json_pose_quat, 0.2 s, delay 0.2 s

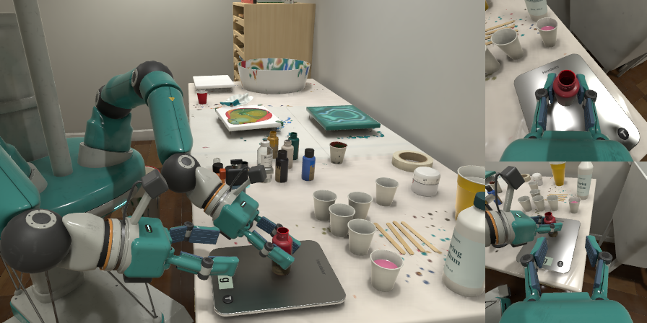R 751 -126 138, 47 82 -34, 87 -50 0, 64. L 782 16 63, 84 23 -50, 26 -97 0, 33. Camera 1044 -456 473, -55 73 -41, 80 60 -1
{"right": {"position": [0.751, -0.126, 0.138], "rotation": [0.289, -0.709, -0.409, -0.496], "gripper": 0.064}, "left": {"position": [0.782, 0.016, 0.063], "rotation": [0.067, -0.859, -0.114, -0.495], "gripper": 0.033}}

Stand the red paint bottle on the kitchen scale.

{"left": {"position": [0.782, 0.016, 0.059], "rotation": [0.065, -0.859, -0.110, -0.495], "gripper": 0.060}}
